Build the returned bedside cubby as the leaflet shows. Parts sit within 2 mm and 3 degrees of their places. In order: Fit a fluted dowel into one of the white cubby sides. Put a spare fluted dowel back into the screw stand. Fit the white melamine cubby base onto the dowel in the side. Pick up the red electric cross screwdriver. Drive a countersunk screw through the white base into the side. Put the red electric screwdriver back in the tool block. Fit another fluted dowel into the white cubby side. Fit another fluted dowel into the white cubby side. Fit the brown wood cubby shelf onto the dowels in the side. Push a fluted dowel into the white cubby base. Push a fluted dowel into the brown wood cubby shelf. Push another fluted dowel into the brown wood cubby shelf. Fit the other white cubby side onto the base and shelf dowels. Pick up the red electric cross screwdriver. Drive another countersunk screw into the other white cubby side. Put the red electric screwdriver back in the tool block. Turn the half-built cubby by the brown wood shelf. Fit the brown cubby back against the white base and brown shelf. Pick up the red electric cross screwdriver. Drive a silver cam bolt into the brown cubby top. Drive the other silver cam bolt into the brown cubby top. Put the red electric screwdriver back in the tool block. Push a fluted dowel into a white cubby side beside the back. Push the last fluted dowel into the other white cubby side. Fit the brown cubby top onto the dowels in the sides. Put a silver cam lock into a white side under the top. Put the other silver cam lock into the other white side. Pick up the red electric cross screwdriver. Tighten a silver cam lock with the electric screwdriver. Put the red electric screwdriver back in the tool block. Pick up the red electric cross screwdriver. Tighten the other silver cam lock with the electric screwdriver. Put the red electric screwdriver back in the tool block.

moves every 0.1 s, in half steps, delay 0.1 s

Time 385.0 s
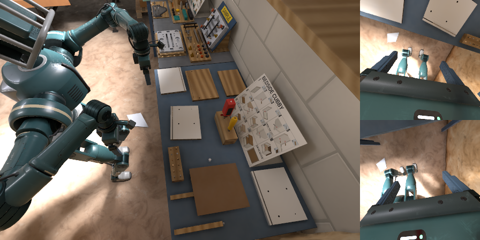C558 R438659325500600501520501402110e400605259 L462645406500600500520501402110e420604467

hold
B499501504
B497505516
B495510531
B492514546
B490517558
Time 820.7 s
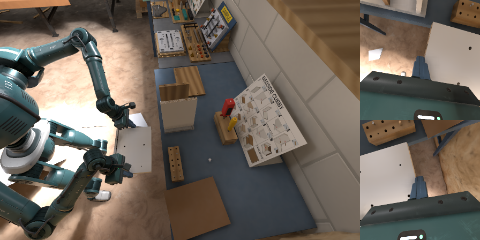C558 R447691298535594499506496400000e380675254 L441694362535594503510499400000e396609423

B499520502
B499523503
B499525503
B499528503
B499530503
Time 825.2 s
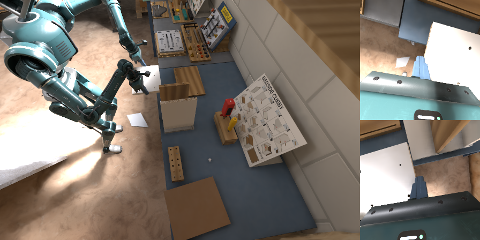C558 R453691418535594501513496401000e390675368 L442694481535594505517499401000e393609539

R501498513 L502496495
R503500518 L504496500
R508504531 L510500513
R513508544504498499500 L517506528
R524514559 L528512543499502496500
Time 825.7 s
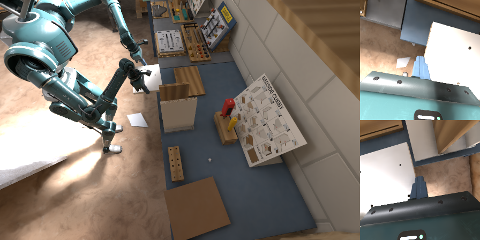C558 R455693422535594502513497401000e391675372 L444696485535594505517499401000e392610541

R534522568 L536520552
R541532565503500497500 L543530549
R547540559 L551538542
R548550545 L551548531499502496500
R545556536504498499500 L547556520
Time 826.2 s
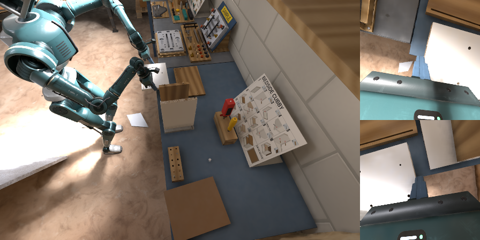C558 R468705437536593502513497401000e396675385 L457707500536593505516499401000e391618545

R534558525 L536558509
R522554517 L525554503
R511544511 L512544497
R504532509 L504532494
R500520506 L501520493
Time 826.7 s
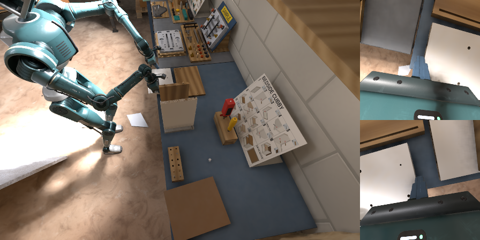C558 R472718439536593502513497401000e396677390 L462720502536593505516499401000e393628541

R499512507 L501512493
R499506507 L500504496
R500502504 L499502498
R500500500 L498502501
R501496497 L498502505
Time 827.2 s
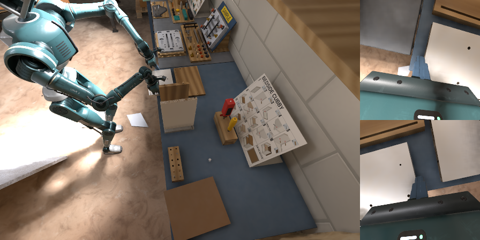C558 R472719439536593503513498401000e395677389 L462721502537593504516498401000e393629541

R501494493 L497500508
R503494490 L499494509
R501486491 L500484506
R500474494 L500474504
R501462497 L499462503
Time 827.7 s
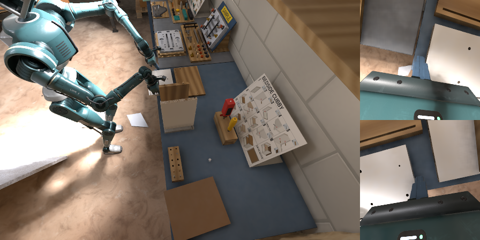C558 R472715437536593503513498401000e395677388 L461717504537593504516498401000e392627543

R500456500e506492500 L500454500e497466508
R500456500e513484495 L500454500
R500460500 L500460500
R500470500 L500472500
R500480500 L500482500
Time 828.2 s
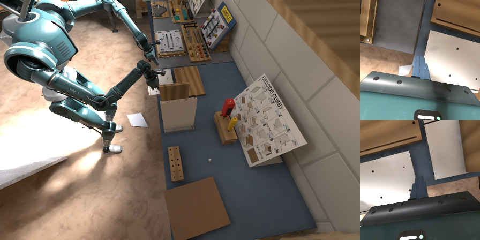C558 R472704437536593503514498401000e398673387 L461707504537593504516498401000e391620545

R500492500 L500492500
hold
hold
L500500500
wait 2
L499500498
hold
L499500498
hold
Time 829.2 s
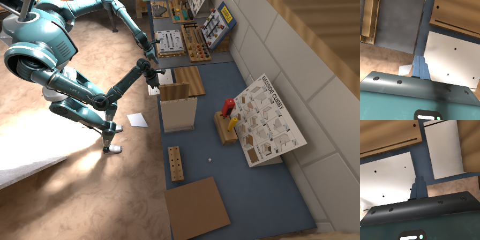C558 R472704437536593503513498401000e398673387 L461706503537593504516498401000e391620545

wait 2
R499490498e499490498 L500490500e500490500
R499474498e499474498 L500474500e500472500
R502458499e500460500 L500456500e500458500
R500450500e503456501 L500450500e498454501
R500452500e503456501 L500452500e498456501
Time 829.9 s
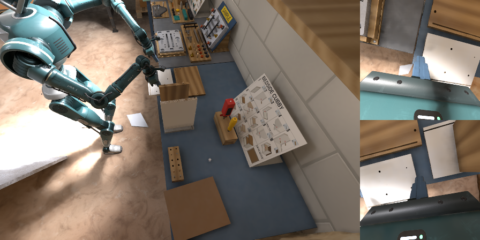C558 R472696437536593503513498401000e399666387 L461698503537593504516498401000e391612546

R500456500e500458500 L500456500e500458500
R500466500e498460501 L500466500e501462497
R500482500e497474499 L500482500e503476497
L500498500
hold
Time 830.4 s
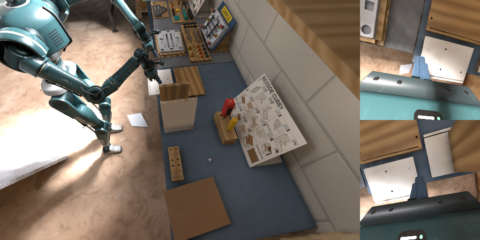C558 R472689437536593503513498401000e398658387 L461691503537593504516498401000e391604545

hold
hold
R499500503499498498540
R495502504496496495540
R487504510487490488540
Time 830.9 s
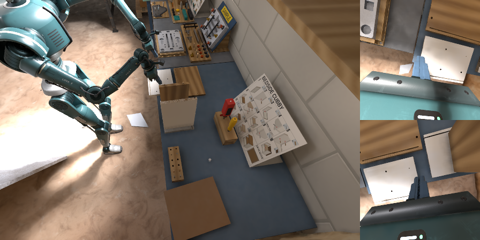C558 R472689437539592502516496401016e398658387 L461691503537593504516498401000e391604545

R480506514479484480539
R474508521471478475500
R469510525466472468500
R464510529463470467500
R464510529463470467500
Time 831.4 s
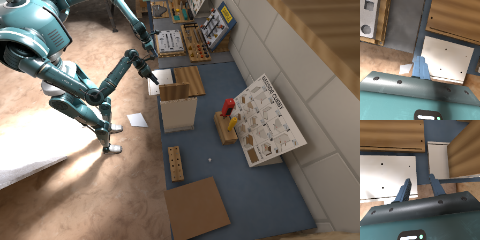C558 R465691443560579490530465411050e394662385 L461691503537593504516498401000e391604545

R464508529463470465500
R462508530464470465500
R463508532465470467500
R464508534463472467500
R462506534463472465500
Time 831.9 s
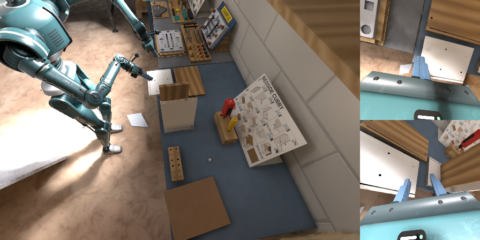C558 R454693452587547488533425443050e392665385 L461691503537593504516498401000e391604545

R462506534463470465500e500500506
R462508534463470467500
R462506534465470467500 L500500500
R458508536465470467500
R460510535465472467500
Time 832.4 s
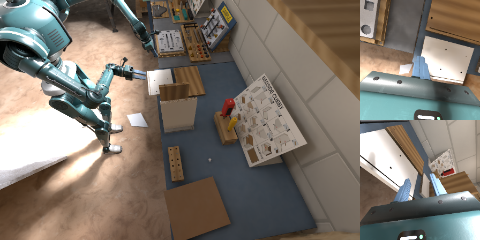C558 R444695460598518501518404476050e391666387 L461691503537593504516498401000e391604545

R465520531469476471500
R472530526474480478500
R481534518483488485500e497506519
R490532508493494492500
R497520503
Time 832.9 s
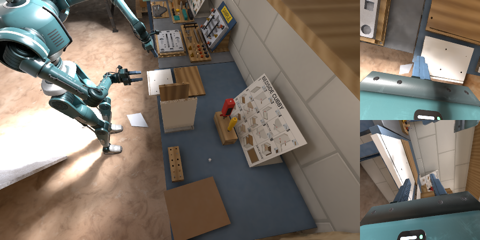C558 R437703467599501515501400498050e390668391 L461691503537593504516498401000e391604545

R500510500
hold
hold
R500502500
hold
R500504500
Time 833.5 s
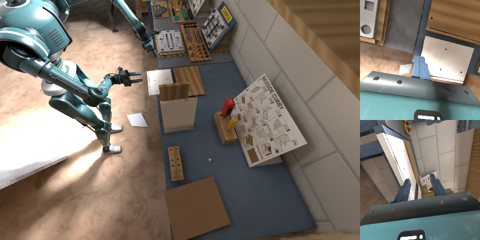C558 R437704467599501515501400498050e389668392 L461691503537593504516498401000e391604545

R502508499
R506524500
R513544499
R515556500
R517558500
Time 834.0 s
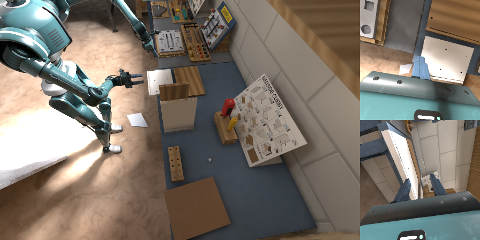C558 R439711466599501514501400498050e386671395 L461691503537593504516498401000e391604545

R522548500498500501500
R527532502
R536516505
R550506506e513488523
R552500507
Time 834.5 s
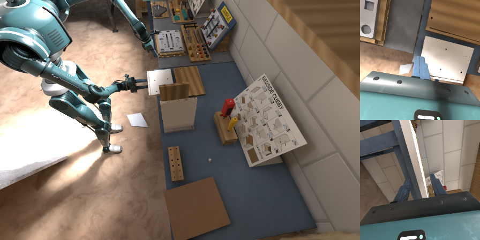C558 R449720467599501514501400498050e386671402 L461691503537593504516498401000e391604545

R543500506
R532500505500500500460
R516500502500500500460
R504500500500500500460
R502500499500500500461
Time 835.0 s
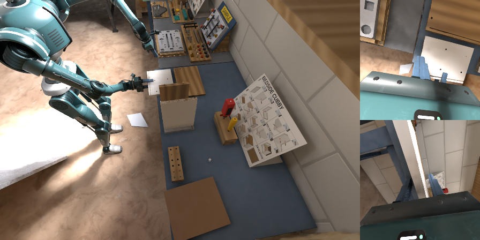C558 R456720468599501514501400498030e387670406 L461691503537593504516498401000e391604545

hold
R500498500
R497492499
R493480499
R491464499
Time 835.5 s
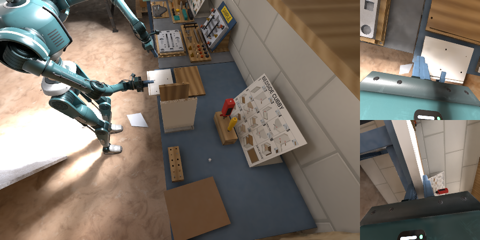C558 R455719468599502515502400498016e388669404 L461691503537593504516498401000e391604545

R488450498
R487446499
R488452498
R494466500
R497480499e509490496
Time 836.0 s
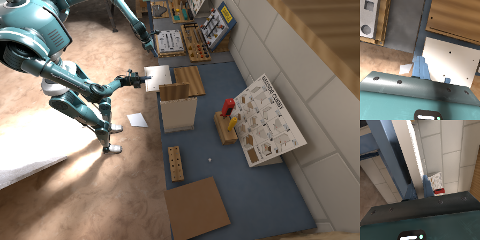C558 R452708468599502515502400498016e391667396 L461691503537593504516498401000e391604545

hold
hold
hold
hold
L499500498498500501500
L496500491494496500500
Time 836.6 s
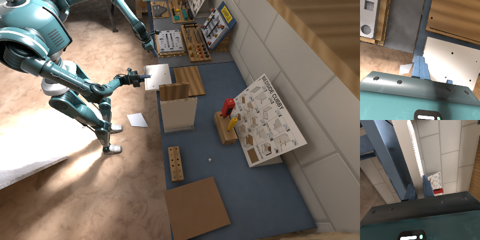C558 R452706468599502515502400498016e392666396 L461691503537593504516498401000e391604545

L492500480486492501500
L488500464474486504500e497506508
L484498448462478507500e497504508
L482492434452472508500e496508510
R498498501500500496500 L482482421442464510500e491510516
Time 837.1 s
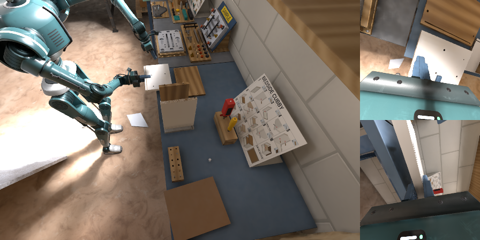C558 R452706468599502515502400498016e392666396 L459691494534593487529476407000e390605547

L480470413432456514500e490512519
L483452408424450520500e486516525
R500496500 L486434406416446527500e486520525
L495414412408440534500e486520525
L505396427402436541500e481518529
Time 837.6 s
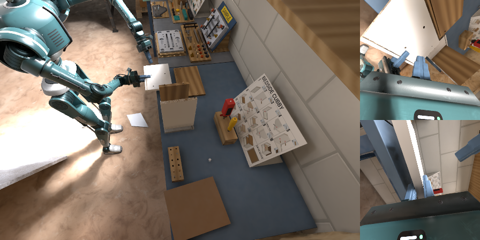C558 R452706468599501515501400498016e392666396 L455676467536570438574439473000e387609553

L513380445396432548500
L525368471392432554500
L533364497386432560500
L540370529383432564500
L545380560378434568500
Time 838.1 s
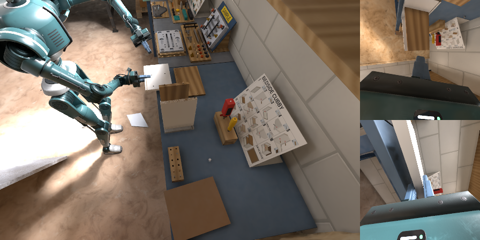C558 R452706468599501515501400498016e392666396 L462641462561518423577509564000e381613561

L544398584377436568500e469524532
L540420605375438569500e471516529
L531440615373440566500e470520527
L518466616376442562500e474520521
L504488608382444560500e477518518
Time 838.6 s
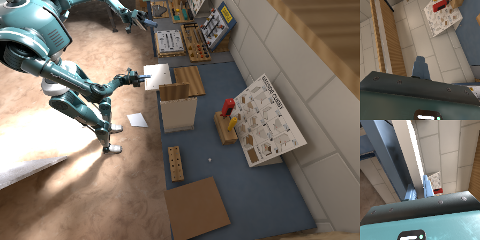C558 R452706468599501515501400498016e392666396 L471621490593499464507598517000e373619569

L488506595387446558500e482514514
L473522579397448554500e485512510
L459534566407448552500e488514507
L448542553415450551500e488514507
L436546540424452547500e491510504
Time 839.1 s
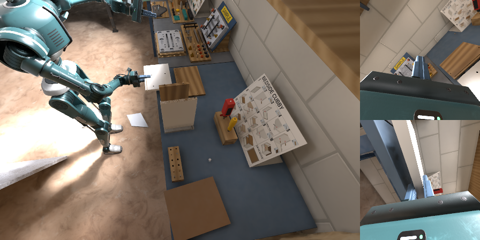C558 R452706468599501515501400498016e392666396 L465626510596529497477569432000e368622572

L431544532436454545500
L428542524446458543500
L426536519455462539500
L428530514465466536500
L433524510473470530500
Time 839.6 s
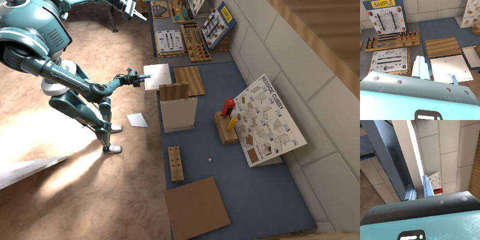C558 R452706468599501515501400498016e392666396 L444638517573568507497513401000e365624574

L441518508480474525500
L451512507485480521500
L462510507488484518500
L472506505493488514500e501510497
L486504501e500508500
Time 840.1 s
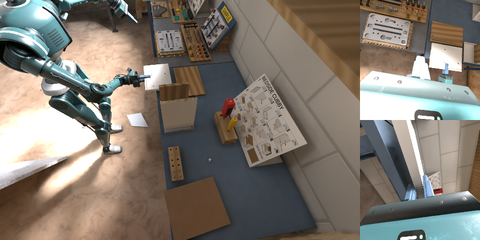C558 R452706468599501515501400498016e392666396 L431642519558581508514500401000e364625575

L495502498
L500498500500500500500
L500498500
hold
L500500500500500500540
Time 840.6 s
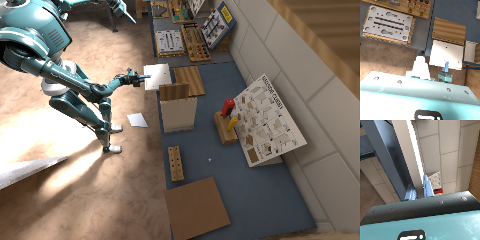C558 R452706468599501515501400498016e392666396 L431642519557582508515500401000e364625575

R497496499501496497500 L499502498496500501540
R495492498499492498500 L497504499492502501540
R492484497499484498500 L495508498482506503539
R487476494501474497500 L493514492470510506500
R482468492501464497500 L492520490457514506500
